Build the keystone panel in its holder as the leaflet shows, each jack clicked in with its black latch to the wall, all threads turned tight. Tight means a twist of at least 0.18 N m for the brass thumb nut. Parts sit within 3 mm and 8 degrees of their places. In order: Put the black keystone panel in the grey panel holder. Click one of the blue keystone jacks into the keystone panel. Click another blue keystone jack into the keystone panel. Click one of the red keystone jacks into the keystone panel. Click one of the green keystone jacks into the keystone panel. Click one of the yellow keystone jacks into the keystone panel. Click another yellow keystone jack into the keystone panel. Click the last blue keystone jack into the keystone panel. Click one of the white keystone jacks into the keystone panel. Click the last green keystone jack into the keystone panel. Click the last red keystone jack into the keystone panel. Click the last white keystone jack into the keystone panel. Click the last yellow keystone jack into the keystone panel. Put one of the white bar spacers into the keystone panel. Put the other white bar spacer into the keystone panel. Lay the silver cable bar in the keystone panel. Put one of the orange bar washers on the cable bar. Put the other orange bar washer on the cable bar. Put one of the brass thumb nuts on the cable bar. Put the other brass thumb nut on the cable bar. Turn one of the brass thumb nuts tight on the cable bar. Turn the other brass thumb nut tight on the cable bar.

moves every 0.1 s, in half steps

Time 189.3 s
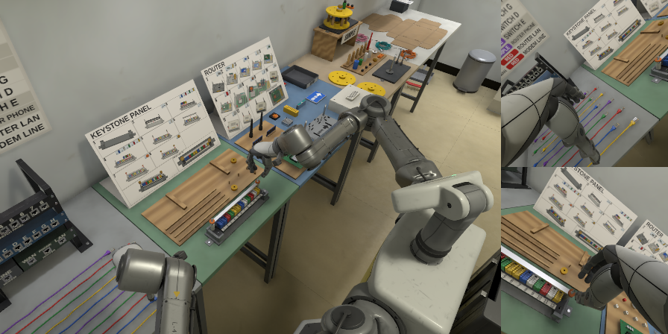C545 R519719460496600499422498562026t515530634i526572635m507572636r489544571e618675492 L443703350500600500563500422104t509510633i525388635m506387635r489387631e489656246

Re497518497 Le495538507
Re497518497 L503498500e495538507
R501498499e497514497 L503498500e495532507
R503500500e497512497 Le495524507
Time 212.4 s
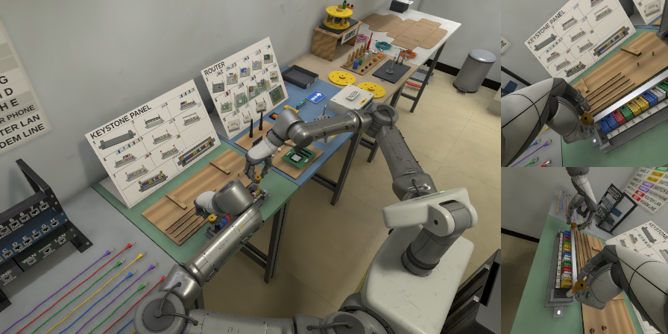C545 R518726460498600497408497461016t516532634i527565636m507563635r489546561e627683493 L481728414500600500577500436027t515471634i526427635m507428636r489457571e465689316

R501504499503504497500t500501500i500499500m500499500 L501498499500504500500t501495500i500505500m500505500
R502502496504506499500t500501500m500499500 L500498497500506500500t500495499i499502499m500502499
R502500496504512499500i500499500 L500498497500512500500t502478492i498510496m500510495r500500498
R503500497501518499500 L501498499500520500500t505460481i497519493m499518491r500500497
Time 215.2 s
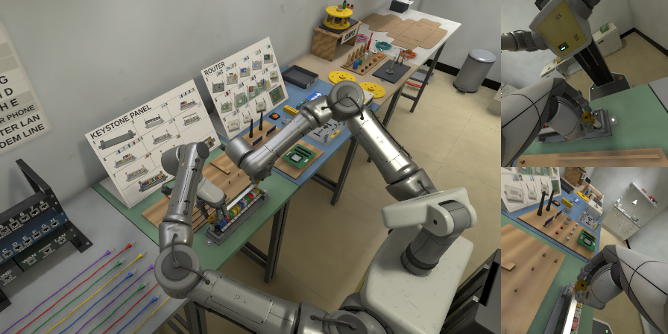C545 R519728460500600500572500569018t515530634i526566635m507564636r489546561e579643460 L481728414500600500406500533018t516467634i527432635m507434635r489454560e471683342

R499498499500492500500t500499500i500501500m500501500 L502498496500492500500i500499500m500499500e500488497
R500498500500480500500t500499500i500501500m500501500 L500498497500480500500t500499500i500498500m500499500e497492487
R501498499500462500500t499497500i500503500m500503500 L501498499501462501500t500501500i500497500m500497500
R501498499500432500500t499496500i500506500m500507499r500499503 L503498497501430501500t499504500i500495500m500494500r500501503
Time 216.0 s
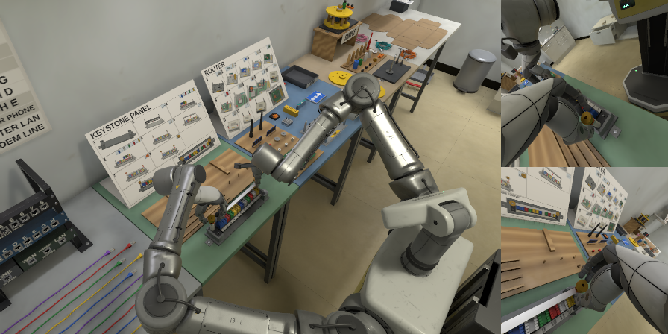C545 R518727459500600500492500600031t515526634i526573636m507574636r489544569e594641470 L480728414499600499415498448030t515472634i526427635m507427635r489456568e466678318

R506500500499388501500r500499502e597524558 L503498500503388500500e505458412
R504500502499394501500r500500501 L503498500503394500500
R503498500499402501500r500500501 L504498499504402502500
R503500500499404501500e577530533 L504498499504404502500r500500501
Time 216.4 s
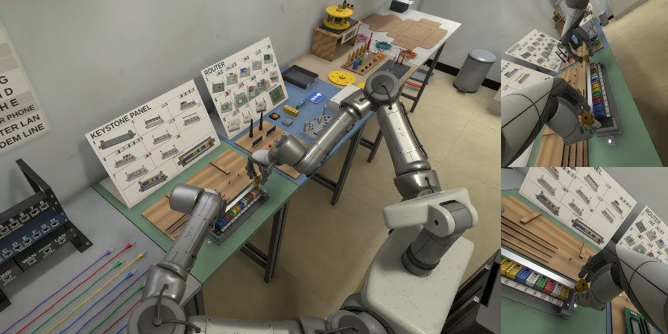C545 R519728459501600500425500566030t515528634i526573636m507573635r489544571e613646480 L480728414499600498475498403030t515472634i526427635m507427635r489457571e467669303

R503500500499402501500 L504498499506404500500e499508490
R504500502499406501500 L503498500506408500500
R501498501497418503500e528490499 L503498500503418500500
R501496501497428503500 L501498501501426501500
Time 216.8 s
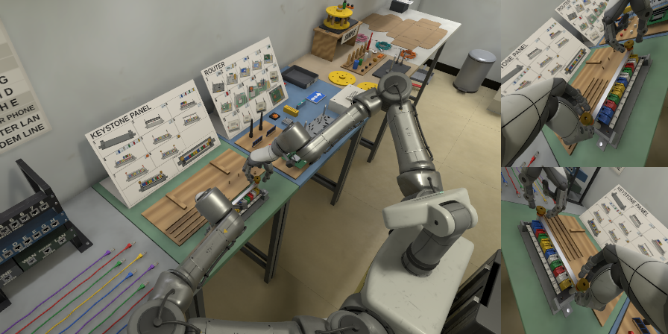C545 R519728459501600501400501506030t515528634i526573636m507573635r489544571e624647482 L481728414500600500539500408030t515472634i526427635m507427635r489457572e466670304

R501496501499432501500e492484491 L503498500501430501500
R499496501500432500500e489526512 L501498499500430503500
R499498499500432500500e488572532 L501498499499430501500
R501500499500428500500e486600539 L501498501499428501500
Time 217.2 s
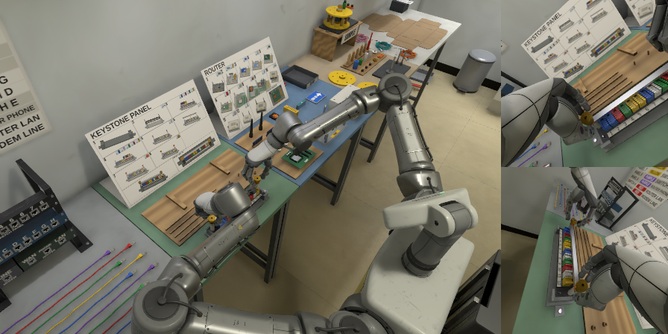C545 R518728460500600501409500459030t515528634i526573636m507573635r489544571e624651484 L481728414500600500578500438030t515472634i526427635m507427635r489457572e467670314

R504500499500416500500e464604532 L503498503499416501500
R504498499499400499500 L503498500499400501500e523478602
R503498497499390499500 L503498500499390501500e543436609
R502498496499386499500 L501498499499386501500e565400610
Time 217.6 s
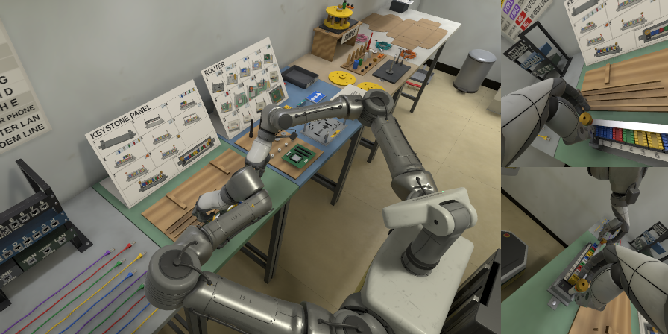C545 R519728460499600500455500410030t515528634i526573636m507573635r489544571e614668488 L481729414501600500600499501030t515472634i526427635m507427635r489457572e472663333

R502498496500386497500 L502494496497386503500e584388607
R500498497501386499500 L502492496497388503500e596398602
R500500497503400497500e399514458 L501492499500400503500e592422589
R501500499503420497500 L501492499500420503500e578448573
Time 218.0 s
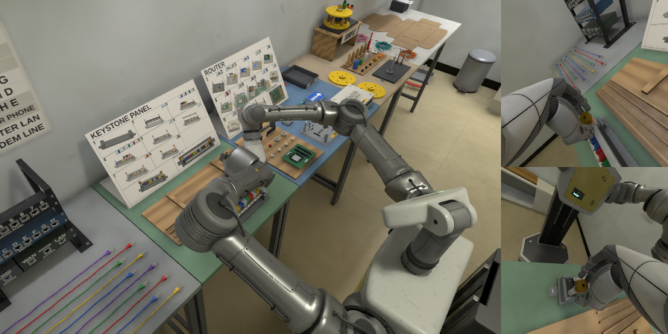C545 R519728460498600499532499405030t515528634i526573636m507573635r489544571e594674482 L481728414500600501570499571030t515472634i526427635m507427635r489457572e489642352

R501498499503452497500 L500494497499452501500e550474547
R501498499503480497500 L501494499499480501500
hold
hold
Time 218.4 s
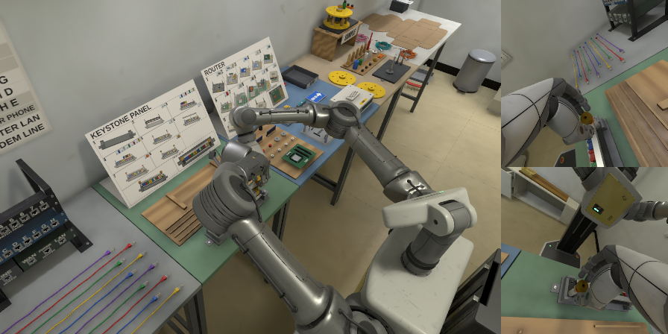C545 R519728460499600499552500414030t515528634i526573636m507573635r489544571e588674480 L481728414499600500553500585030t515472634i526427635m507427635r489457572e496638357

Rt500501500i499498500m500499500 L500500494500502500500
R500498497501502499500t501505500i499495500m500495500 L501500492500504500500t500497500i500504500m500504500
R499498496501504499500i500494500 L502498493500506500500
R500498497500508500500t501505500i500495500m500495500 L502498496500508500500i500504500m500504500
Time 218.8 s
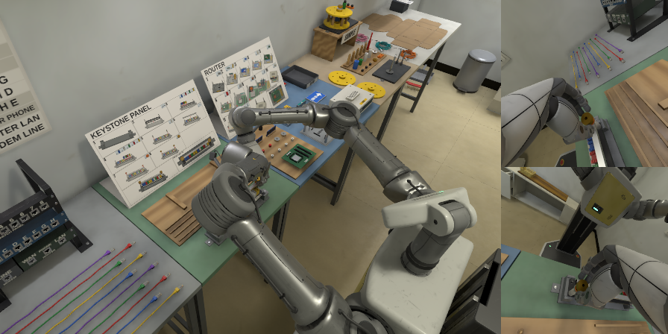C545 R518728460500600500550500414022t515531634i525569636m507570635r489544571e588674479 L481728413499600500555501584025t515471634i526430635m507429635r489457572e496638356

R501498499501520501500t500505499i500497499m500498499 L501498499500520500500t500502500i500504500m500504500
R503500497501538501500t502521493i498491497m499491496r500500498 L500498497500538500500t501489497i499505498m499505498r500500499
R503500497500570500500t504534485i497484493m499484492r500500497e551490524 L500498497501568499500t503469489i498514495m499514494r500500497
R500498497500598500500t505540480i497480492m499480490r500500497 L500498497500596500500t506453476i496523490m499521488
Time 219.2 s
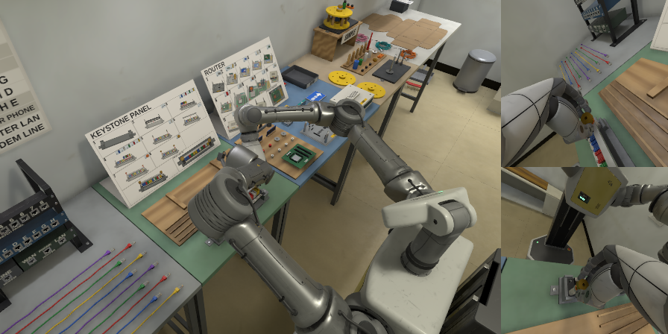C545 R519728460500600500524500403016t516535634i525566635m506568634r489544569e595673483 L481728414500600500576500565017t516467633i525433634m506435634r489457570e494636352

R502496496500612500500t506543477i497478491m499478489r500500497e596474533 L500496497500610500500t507451472i496525489m499522488r500500497e466490426
R502496496500614503500t506544476i496477490r500500497 L500498497501614499500t507451472i496527488m497523488r500500497
R500496497500614503500t505541478i496479491m500481490r500500497e595454514 L501498499501614499500t507452472r500500497e452510401
R500498497500612503500t503535483i497482493m502487494r500500497 L502498496501610499500t506454474r500500497
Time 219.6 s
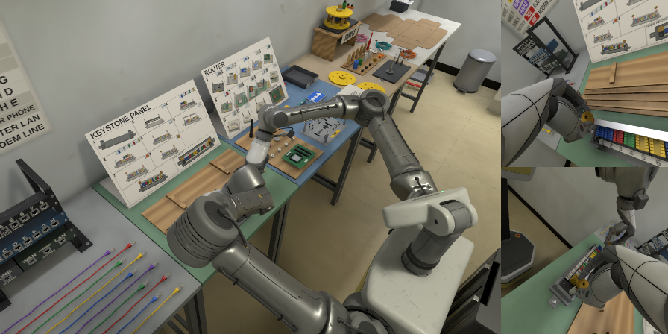C545 R519728460501600501446501416013t516536633i524566635m503564633r489544566e615665488 L481728414500600499599500490015t516465633i523432635m508435634r489457566e486635334

R499498496500598503500t502529487i499485494m503490495r500501497e559436491 L502498496501598499500t505459478i498525490m497520490r500499497e459524405
R499496496500584503500t501523491i497489496m502492497r500501497e534426478 L500498497503584500500t504464483i499520492m497516492r500499497
R500498497500578503500t500518494i497491497m501494498r500501497 L501498499501576499500t502470487i500518494m500513494r500499497
R502498496501574501500t499515495i497493498m500495498r500501498 L500498497501574499500t501473489i501517494m504509496
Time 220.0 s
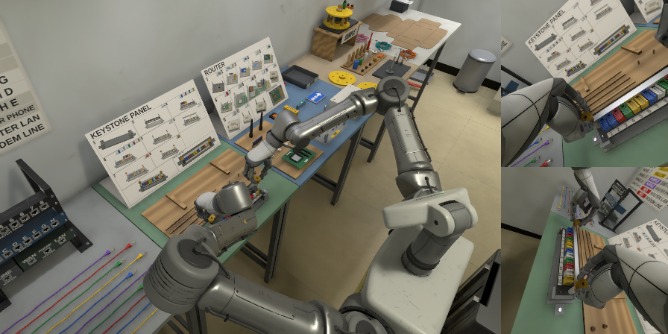C545 R519728460501600500406501466015t516535633i527566635m506566634r489545562e624651484 L481728413499600499573500432015t516465633i524432635m504436634r489456563e479640317

R500498494501572501500t499513496m500496498r500501499e505502503 L501498499501574499500t500476491i499516495m502509496r500499498e488514450
R502498496500572503500t500517494i498491497m501495497r500502499e500536516 L503500500501572499500t500480493i498515495m500509496
R501496499500566503500t500523492i498489496m501492497 L506500500500564497500t500481493i497513495m500508496r500498499
R500496497500556503500t502531487i497485494m500488495 L504500499500554497500t500480493i498512496m500507497e511480501
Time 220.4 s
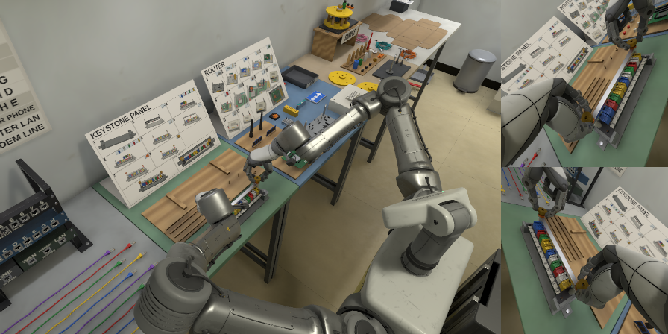C545 R519728460500600500401501516016t516534634i526566635m506566634r489547560e625653485 L481728413499600500530500405016t516466633i526433635m506435634r489454561e478641308

R499498499501552501500t503536482i496482492m499485493 L504500499499550499500t500476491i498514495m500509496
R499498499501550501500t503536483 L503500497499548499500t502467486i497519493m499514494
R499496499501550499500t503536483 L501500499500548500500t503463483i496521492m499516492e509488522
R499496499501554499500t502536483i497482493 L504500499500550500500t502464483e473544500
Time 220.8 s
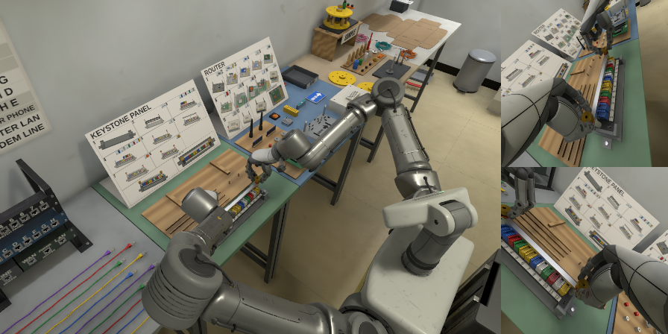C545 R519728460500600499413500550014t516535633i525566635m505565634r489547560e620653485 L480728414499600500494500400015t516465633i526433635m506436634r489453560e481635310

R499496499501556499500t502533485i497482493m501487494 L504500499499554499500t502466484m499515493
R499496499501556499500t501531487i497484494m501488495 L504500496499558499500t501468486i497519493m499513494
R499496499501566499500t500529487i498485494m501489495e436484476 L504500496497566500500t501471488i497518493m500511495
R500496500500588500500t500527489i498486495m501490496 L504500496497586500500t500474490i497516494m501510496
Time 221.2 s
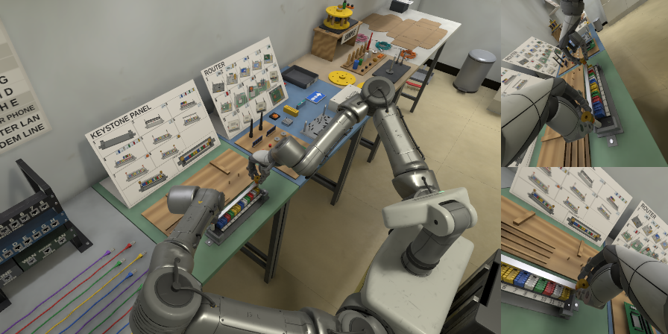C545 R519728460500600499442500581015t516535633i526566635m506565634r489547560e609651481 L480728414499600500454500411015t516465633i526433635m505436634r489453560e472651309

R500496500501606499500t499525490i498487495m501491496e398480451 L504500496497606500500t499476491i497515494m501509496e472588568
R499498499500614497500t499525491i497488496m500492497e393472437 L503500495497614497500t499478492i497514495m500508497
R500498500500614497500t499524491i497490496m500493497 L503500495497616497500t499480493i498513496m500508497
R501496499500614497500t499523491e412490439 L503500495497616500500t499479493e511544615
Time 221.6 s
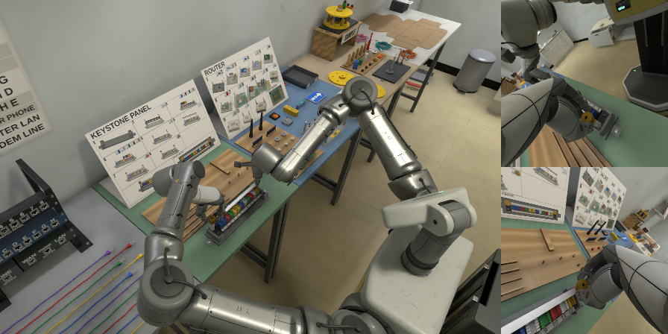C545 R518728460499600499516501599015t516534634i526565634m506565634r489547560e591646471 L480728414500600501405500470016t516466633i525433635m506435634r489453560e469667324

R501496499502606496500t499524491e423476431 L504500496496606501500t499476491i498515495m500509496
R503496497502586496500t500528489i497488496m500492496e436466428 L503498495496584501500t499475491m500510496
R503496497501558499500t501535484i497485494m500488494e455474443 L502498493497558503500t499474490m500509496
R501496499501530499500t501537483i497483493m500487494 L500498494497528503500t499474490i498513495m499508496
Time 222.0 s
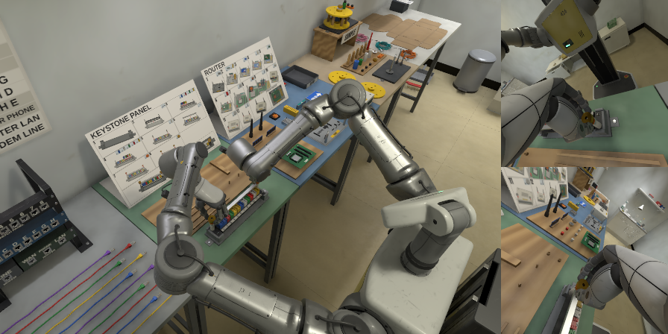C545 R518728460499600500570501572015t516534633i526565634m506565634r489547560e579640458 L481728414501600502405501530016t516467634i526434635m507436634r489453560e472671340

Rt501536483 Lt499475490
Rt501536483 L500500494t499475490
R503496500t501534485i496484494 L500498494498500504500t499473490i498514495
Rt500532486i496485494m500488495 L500498494t500469488i497515494m500509496
